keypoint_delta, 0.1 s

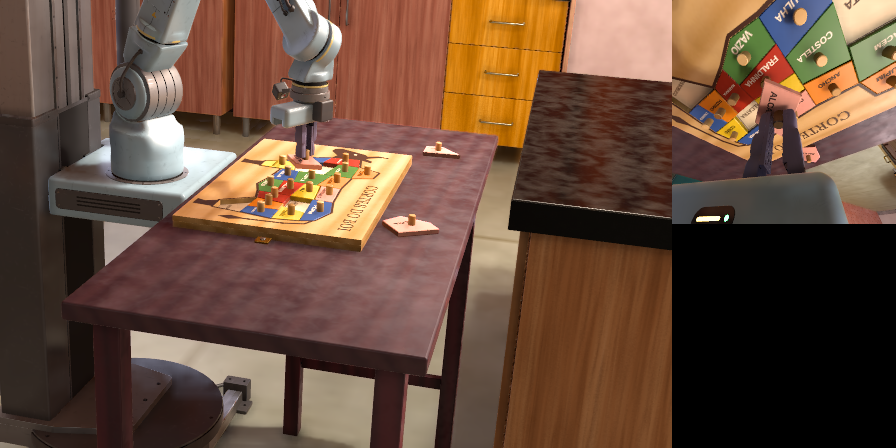R -26 481 1680, 0 100 1, 66 -1 75, 11. Base. Camera 575, 2 35 94, 100 -5 0

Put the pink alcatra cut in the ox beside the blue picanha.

R498504455498500509502500490
